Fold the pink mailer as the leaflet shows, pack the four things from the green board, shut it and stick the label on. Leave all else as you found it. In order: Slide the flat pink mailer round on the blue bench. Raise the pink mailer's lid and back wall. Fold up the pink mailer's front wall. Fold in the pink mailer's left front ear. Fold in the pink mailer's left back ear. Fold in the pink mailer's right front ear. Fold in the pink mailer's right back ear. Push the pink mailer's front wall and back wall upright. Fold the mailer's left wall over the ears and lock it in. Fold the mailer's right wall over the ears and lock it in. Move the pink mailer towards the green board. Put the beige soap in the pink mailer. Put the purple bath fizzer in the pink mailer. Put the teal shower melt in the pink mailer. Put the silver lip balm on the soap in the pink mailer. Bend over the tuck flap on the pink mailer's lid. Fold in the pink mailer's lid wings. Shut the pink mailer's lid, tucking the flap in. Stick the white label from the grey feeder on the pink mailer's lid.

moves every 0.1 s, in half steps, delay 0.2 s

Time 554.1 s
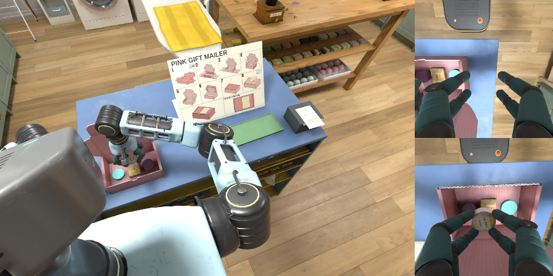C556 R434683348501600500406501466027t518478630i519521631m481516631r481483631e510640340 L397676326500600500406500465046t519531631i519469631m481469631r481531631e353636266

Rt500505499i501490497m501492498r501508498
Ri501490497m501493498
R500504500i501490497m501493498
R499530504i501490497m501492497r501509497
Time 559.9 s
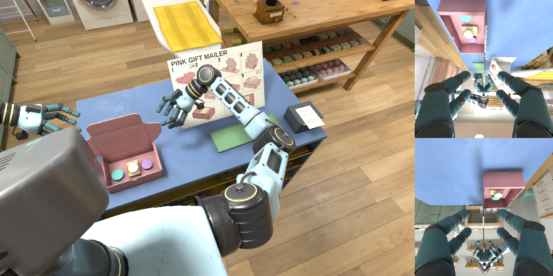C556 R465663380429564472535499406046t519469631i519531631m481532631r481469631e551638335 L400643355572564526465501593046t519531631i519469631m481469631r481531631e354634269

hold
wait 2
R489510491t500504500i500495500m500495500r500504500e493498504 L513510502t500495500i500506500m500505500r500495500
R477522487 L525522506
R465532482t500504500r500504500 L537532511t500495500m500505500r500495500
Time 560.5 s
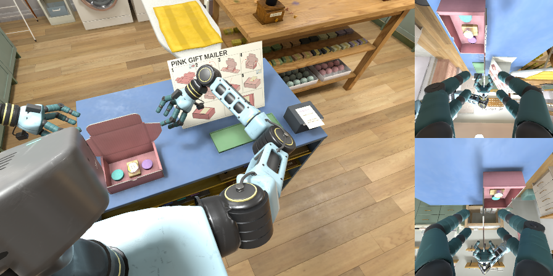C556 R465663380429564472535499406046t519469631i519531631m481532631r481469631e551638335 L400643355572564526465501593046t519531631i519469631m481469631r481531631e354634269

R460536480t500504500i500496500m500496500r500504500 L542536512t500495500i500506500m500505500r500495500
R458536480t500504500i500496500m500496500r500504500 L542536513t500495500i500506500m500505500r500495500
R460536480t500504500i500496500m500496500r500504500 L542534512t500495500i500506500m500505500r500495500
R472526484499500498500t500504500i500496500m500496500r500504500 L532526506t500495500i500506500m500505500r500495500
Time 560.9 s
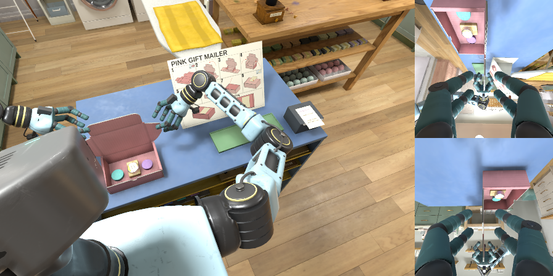C556 R460667378429564472536499407036t519474631i519526631m481527631r481474631e549639335 L405648357572564526465501594032t519524631i519476632m481475631r481525631e355636270

Rt500504500i500496500m500496500r500504500 Lt500495500i500506500m500505500r500495500
Rt500504500i500496500m500496500r500504500 Lt500495500i500506500m500505500r500495500
R499500498500500500500t500504500i500496500m500496500r500504500 Lt500495500i500506500m500505500r500495500
Rt500504500i500496500m500496500r500504500 Lt500495500i500506500m500505500r500495500
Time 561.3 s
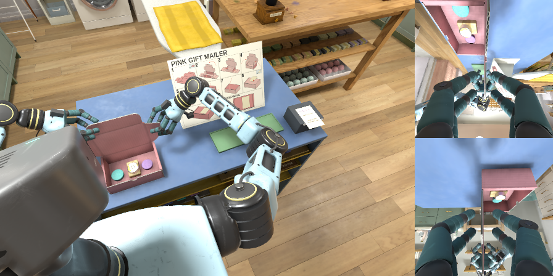C556 R455671376429565472536498407025t519480631i519521631m481521631r481479631e547641335 L410652359572564526465501594018t519517631i519484632m481481631r481519631e357638272

Rt500504500i500496500r500504500 Lt500495500i500506500m500505500r500495500
Rt500504500i500496500m500496500r500499500 Lt500495500i500506500m500505500r500495500
Rt500504500i500502500m500502500 Lt500495500i500506500m500505500r500495500
Rt500504500 Lt500495500i500506500m500505500r500495500
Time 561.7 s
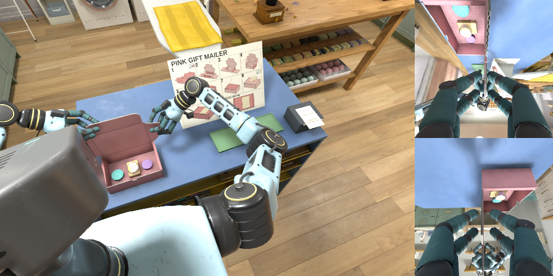C556 R455671376429565472536498407016t519484631i519517631m481518630r481483631e546641335 L410652359572564526465501594005t519512631i519490632m481487631r481513631e357638272

Rt500504500 L501498496503500501500t500495500m500505500r500495500
Rt500504500 L504500488524500509500t499500500i500501499m500505500r500495500
Rt500504500 L506502481548500518500t500501499m500505500r500495500
Rt499504500 L510506473569500526500t500494497i500511495m500507497r500493497
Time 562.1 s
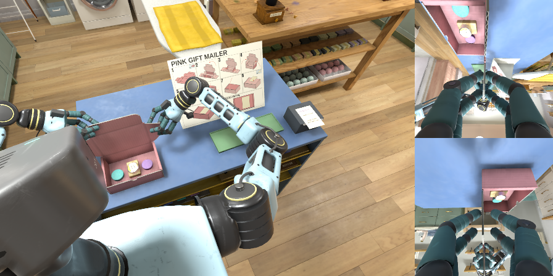C556 R455671376429565472536498407015t519489631i519519631m481520631r481480631e546641335 L410652359572564527465500593000t519509632i519493633m481491631r481509631e357638272

Rt499504500m500501500 L511508469579500529500t500486493i500523488m500517490r500481490e466518404
Rt500504500 L513512468581500530500t500480489i500533479m500526482r500471481
R499500498t500502499i500496499m500496499r500504499 L511516469584500531500t500480489i500534477m500527481r500469479
Rt500507496i500485495m500485495r500515495 L512520471584502531500m500525483r500469479
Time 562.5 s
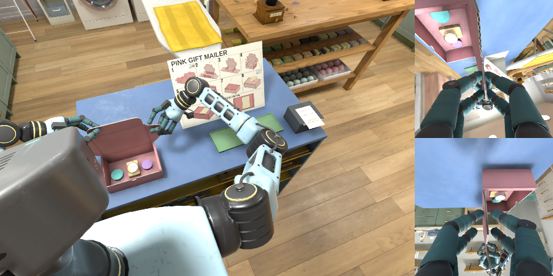C556 R456671376429564472536498407010t518494631i519520631m481521631r481480631e546642335 L411653355562559552467460585000t519506630i519493632m481496630r481509632e352641257

Rt500501500i500496500m500501500r500504500 L510524473585502533500m500524484r500470480
Ri500498501m500504501r500502501 L510526478585500533500
Rt500496502i500505502r500499503 L508528480585500533500e500508430
Rr500501502 L509530482585500533500e505512444
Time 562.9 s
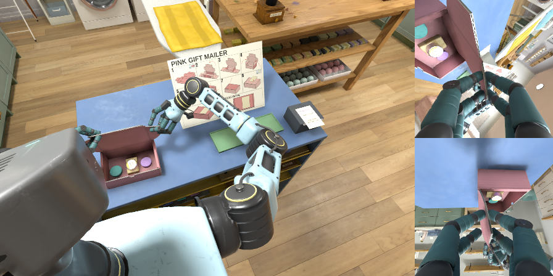C556 R455671376429565472536498407002t519496630i519514630m481519630r481487630e546642335 L412655352554540574477423559000t519506630i519493632m481496629r481509631e350643243

Rr500503501 L508532485585500533500e517526455
Rr500505500 L506532487585500535500
Rr500506500 L506534492585500535500
Rr500506500 L504534494585500535500i500534477m500523485e572590474
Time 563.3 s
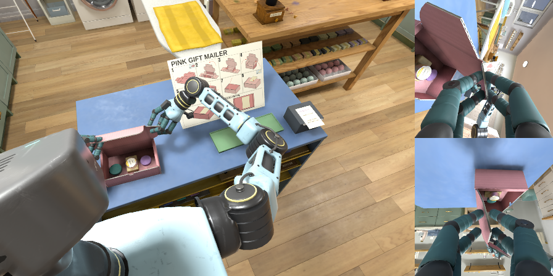C556 R455671376429565472536498407009t519492631i519517631m481521631r481488631e546642335 L412658351549516585489404525000t519506630i519493632m481497629r481509631e351644236

Rr500505500 L504534499585498533500e587598484
Rt500509496i500488496m500488496r500511494 L503536501583498534500e602602498
Rt500516492i500477490m500476491r500521487 L501536504578498533500e605592512
Rt500520488i500470484m500470485r500527481 L503528501557498526500e583568515
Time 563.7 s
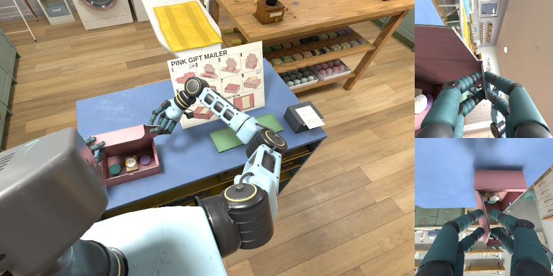C556 R455671376429565472536498407007t519493631i519516631m481520630r481495631e546642335 L413663351550482585508403475000t519506630i519493632m481497629r481509631e363659232

Rt500516490m500477488r500522484 L502518499
Rt500515491i500476486m500479489r500521485
L501504497505498503500
Rr500520486
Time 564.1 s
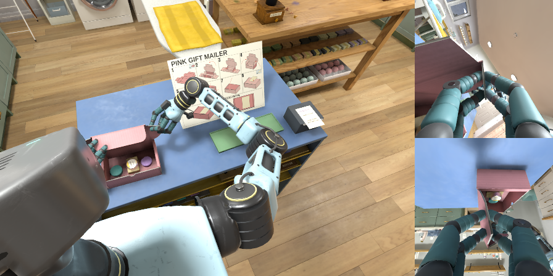C556 R455672376429565472536498407000t519497629i519511629m481513628r481499628e546642335 L413666351552468579517414453000t519506630i519493632m481496629r481509631e372667233

Rm500478488
hold
Li500534476m500523486r500470481
L499500498495498497500t500485492i500527484m500518490r500476487
L501490496472500490500t500495498i500510496m500506497r500492497e484486482
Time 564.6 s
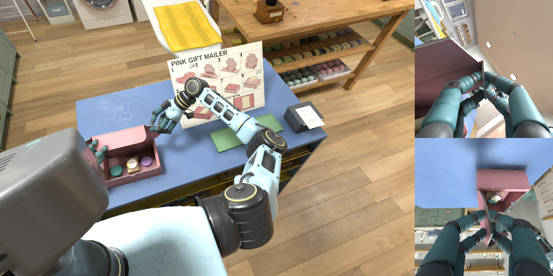C556 R455672376429565472536499407000t519497629i519511629m481513628r481499628e546642335 L413666351552466578518414451000t519506630i519493632m481496629r481509631e373668234

L502480493447500480500t500501500i500499500m500499500r500501500e454464475
L503470491426500472500t500503500i500497500m500497500r500503500
L505464490415498467500t500504500i500495500m500495500r500505500
L504464492411500466500t500517499i500481498m500481500r500516499
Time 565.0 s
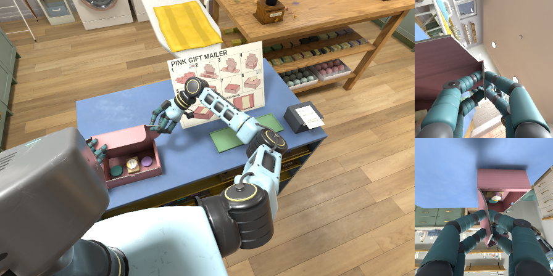C556 R456672376429565472536499407000t519497629i519511629m481513628r481499628e546642335 L413664351551479584511405470001t519508631i519491632m481494630r481511631e368664231

Rt500514492i500475485r500519487 L503464495411500466500t500524500i500477499m500476501r500525499
L497466499412500468500t500518501i500482499r500526498
L489468497415498471500t500509500r500511499e416328563
L473464482422498475500t500502500r500499500e439332539
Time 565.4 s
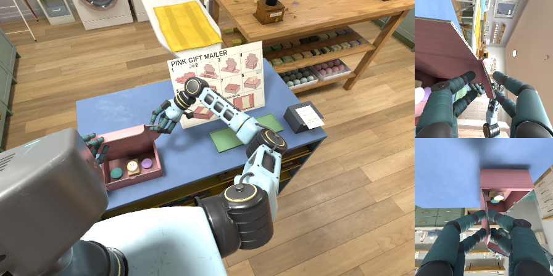C556 R455671376429565472536498407000t519497629i519510629m481512628r481499628e546642335 L414659351550506586495401510036t519526631i519474632m481477631r481528631e355651234

L456458462432498478500
L446458457436498479500
L439464463436500477500
L438474478432502472500
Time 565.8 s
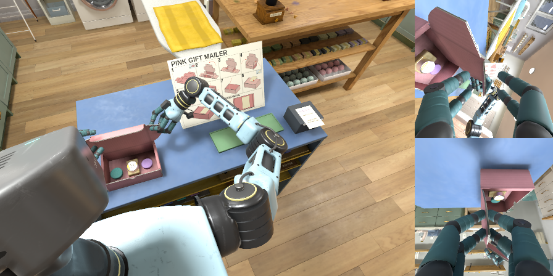C556 R455671376429565472536498407000t519497629i519510629m481512628r481498628e546641335 L410655348552533579482415549046t519531631i519469631m481470631r481533631e343625240

L436484491424504468500
L432494503419504465500
L429508515415504465500
L432526522415502467500
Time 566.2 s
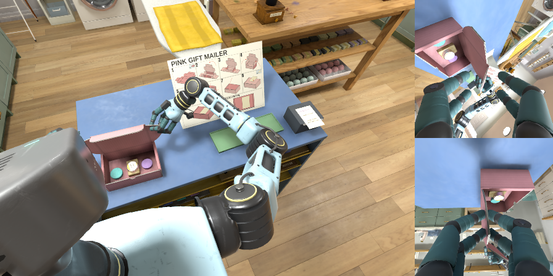C556 R455671376429565472536498407000t519497629i519510629m481512628r481498628e546642335 L398653344558555560469447579046t519531631i519469631m481469631r481531631e342614239

L439552531420502467500
L449562531432500474500
Rm500478488r500519488 L470552523455500483500
hold
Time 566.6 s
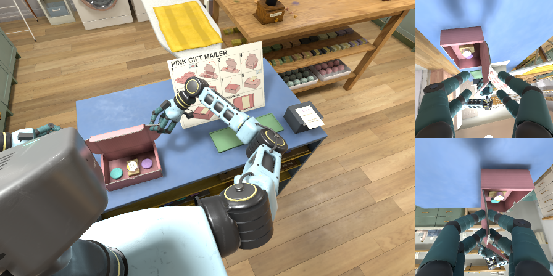C556 R455671376429565472536498407000t519497629i519510629m481512628r481498628e546641335 L388659348570564533465491593046t519531631i519469631m481469631r481531631e344617254

hold
hold
hold
hold
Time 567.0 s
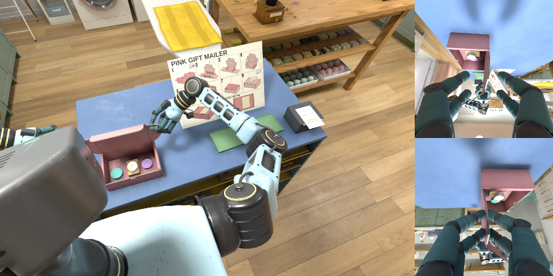C556 R455671376429565472536498407000t519497629i519510629m481511628r481498629e546642335 L386663349572564526465502593046t519531631i519469631m481469631r481531631e345618259

R501500496510506505500 L510510505504502501500t500495500i500505500m500505500r500495500
R498500494520510508500 L523522511507504502500
R499500492520510508500 L533532517511506503500i500505500r500495500
L538536519512506504500t500495500i500505500m500505500r500495500
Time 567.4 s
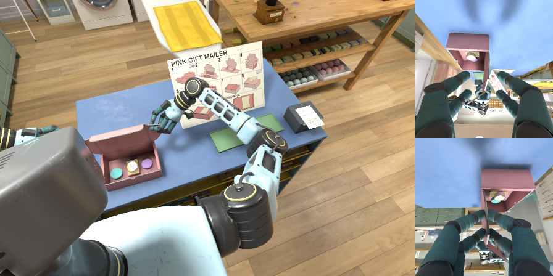C556 R455671376428565476533502406000t519497629i519510629m481511628r481498629e548642334 L387664350572564526465501594040t519528631i519471631m481472631r481529631e346619259

R499500496507504502500 L540536520512506504500t500495500i500506500m500505500r500495500
L538536519512506504500t500495500i500506500m500505500r500495500
R499500498 L528526514t500495500i500506500m500505500r500495500
Lt500495500i500506500m500505500r500495500
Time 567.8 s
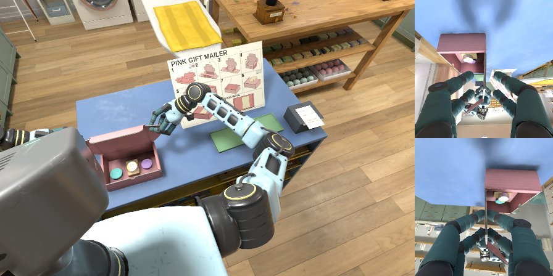C556 R455671375426564482530508405000t519497629i519510628m481511628r481498629e551642332 L393670354572564528469494595029t519522631i519477631m481477631r481523631e347622263

Lt500495500i500506500m500505500r500495500
Lt500495500i500506500m500505500r500495500
Rt500514493i500475485 Lt500495500i500506500m500505500r500495500
Lt500495500i500506500m500505500r500495500
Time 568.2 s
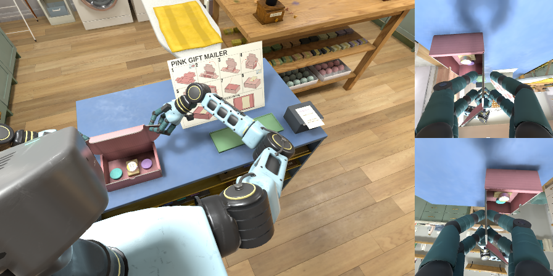C556 R455671375426564482530509405000t519497629i519510628m481511628r481498629e551642332 L395672355572564528470492595018t519517631i519483631m481482631r481518631e348623264

Lt500495500i500506500m500505500r500495500
Lt500495500i500506500m500505500r500495500
Lt500495500i500506500m500505500r500495500
R501500496500504500500 L501500497500494500500t500495500i500501499m500505500r500495500
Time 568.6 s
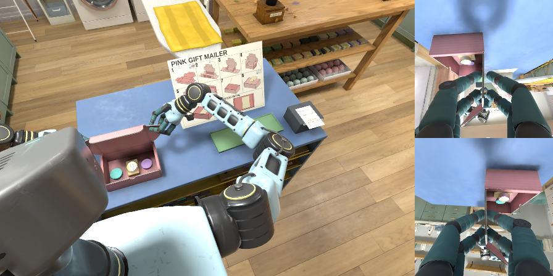C556 R455671375426564482530509405000t519497629i519510628m481511628r481497629e551642332 L395672355572564528470492595004t519510631i519490631m481488631r481512631e348623264

R504502488499528503500 L505502490502470499500t500495500m500505500r500495500
R507504477499558504500 L510502480501442497500t500501500i500499499m500499500r500495500
R507506464498582507500 L516504472503420495500t500496498i500508497m500506497r500495498
R505506456498590507500 L519504468502408493500t500489494i500520491m500518491r500485492
